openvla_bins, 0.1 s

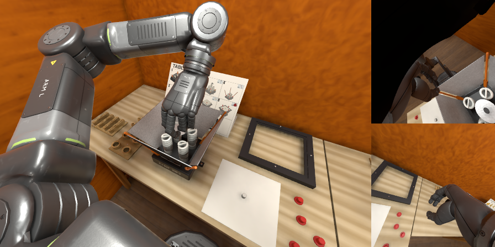R 445 72 276, 2 71 71, 72 -50 48, 20, tips 15 29 124, 24 64 125, 6 64 125, -10 40 66, -21 40 59. L -17 8 371, 2 70 71, 53 -61 59, 20, tips 15 -30 124, 23 -64 126, 7 -64 125, -10 -41 66, -21 -40 59. Base. Head 30 43. Camera 1395, -1 -70 -71

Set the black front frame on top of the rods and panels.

129 128 129 128 128 128 53 128 128 128 128 128 128 128 128 128 128 128 128 128 128 128 129 128 129 128 128 128 53 128 128 128 128 128 128 128 128 128 128 128 128 128 128 128 131 114 117 128 128
